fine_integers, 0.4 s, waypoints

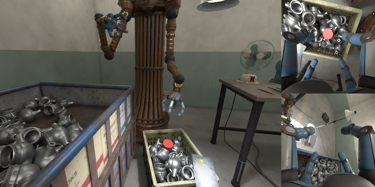R 587 -131 1253, 47 81 -35, 87 -37 33, 106, tips 0 -63 179, 63 0 179, 0 63 179, -63 0 179. L 556 277 594, 14 -15 -98, -30 -95 10, 112, tips 0 66 179, 65 0 179, 0 -65 179, -65 0 179. Camera 1604 204 1070, -94 -17 -29, -18 98 0
58651,-13139,125309,-17664,-14834,-15101,10591,0,-6293,17871,6262,2,17900,2,6257,17900,-6254,3,17899,55563,27659,59351,29669,-4516,2460,11225,0,6635,17851,6549,0,17870,0,-6550,17870,-6549,2,17869

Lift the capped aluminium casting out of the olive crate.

58947,-12596,126757,-17464,-14151,-15699,10617,0,-6243,17879,6300,2,17905,2,6297,17905,-6295,3,17905,56025,27810,58582,29819,-3743,2497,11281,0,6611,17848,6607,0,17907,1,-6607,17907,-6606,2,17907
